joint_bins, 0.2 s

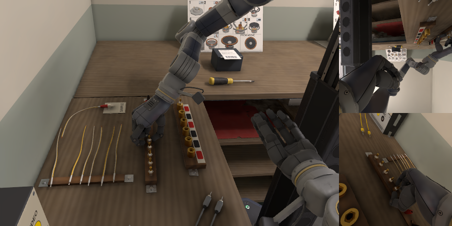R joints 42 48 -107 106 13 -60 53, 429 -14 14, 7 4 -100, 89 45 8, 11, tips 17 29 106, 17 66 108, 6 44 74, -10 41 66, -21 39 60. L joints -44 -55 52 113 129 -95 112, 210 148 193, 34 -82 46, 48 57 66, 0, tips 15 -42 123, 21 -51 125, 4 -49 124, -12 -51 122, -27 -53 109. Torso joints 632. Base. Camera 466 542 493, -14 -82 -56, -99 15 3

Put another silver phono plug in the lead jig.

128 128 128 128 128 128 128 13 128 132 128 129 124 128 128 128 128 128 128 128 128 128 128 128 128 128 128 128 128 128 0 128 128 128 128 128 128 128 128 128 128 128 128 128 128 128 128 128 128 128
